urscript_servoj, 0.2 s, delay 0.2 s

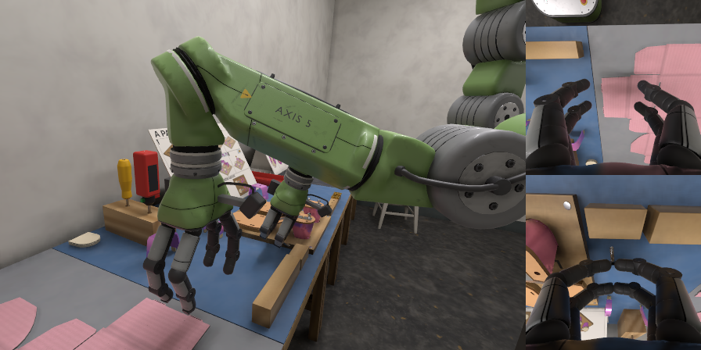R joints -36 3 22 86 129 120 80, 489 49 41, 30 1 -95, -5 100 -1, 3, tips 18 -10 130, 18 10 131, -18 7 130, -18 -7 130. L joints 17 -12 71 53 59 -146 -51, 488 324 114, 0 -1 -100, 4 100 -1, 68, tips 19 42 147, 18 -42 147, -18 -42 146, -18 42 147. Torso joints 720. Base. Camera 287 579 347, 39 -88 -26, -91 -42 4
servoj([-0.6352, 0.0600, 0.3851, 1.5067, 2.2517, 2.0953, 1.3959]) # right
rq_move(248) # right
set_thumb([0.018, -0.010, 0.130]) # right
set_index([0.018, 0.010, 0.131]) # right
set_middle([-0.018, 0.007, 0.130]) # right
set_ring([-0.018, -0.007, 0.130]) # right
servoj([0.3042, -0.2068, 1.2349, 0.9285, 1.0325, -2.5516, -0.8862]) # left
rq_move(118) # left
set_thumb([0.019, 0.042, 0.147]) # left
set_index([0.018, -0.042, 0.147]) # left
set_middle([-0.018, -0.042, 0.146]) # left
set_ring([-0.018, 0.042, 0.147]) # left
set_torso([0.720])
set_base([0.000, 0.000, 0.0000])

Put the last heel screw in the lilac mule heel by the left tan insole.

servoj([-0.7744, -0.1103, 0.3043, 1.7171, 2.1825, 1.7025, 1.7659]) # right
rq_move(255) # right
set_thumb([0.018, -0.008, 0.130]) # right
set_index([0.018, 0.006, 0.129]) # right
set_middle([-0.018, 0.005, 0.129]) # right
set_ring([-0.018, -0.005, 0.129]) # right
servoj([0.3036, -0.2047, 1.2327, 0.9283, 1.0309, -2.5501, -0.8869]) # left
set_middle([-0.018, -0.042, 0.147]) # left
set_base([0.000, 0.000, 0.0002])
